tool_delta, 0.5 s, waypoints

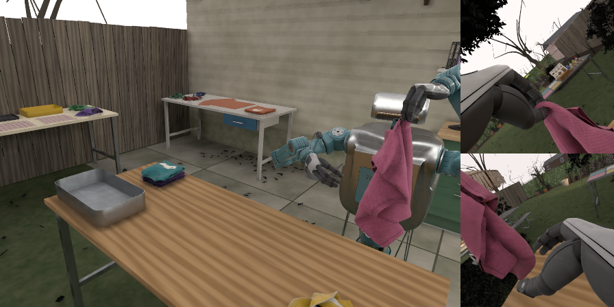R 393 439 968, 80 37 -48, -51 -1 -86, 60, tips 15 9 124, 22 84 125, 4 84 125. L 501 182 816, -47 82 -33, 67 58 47, 0, tips 15 -41 122, 21 -56 125, 4 -55 124. Base. Camera 1576, 1 34 94, 100 -2 0

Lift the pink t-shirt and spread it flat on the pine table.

R525509497498519501502t500500500i500501500m500501500 L500500500t501493497i499507498m500501500 B500500500
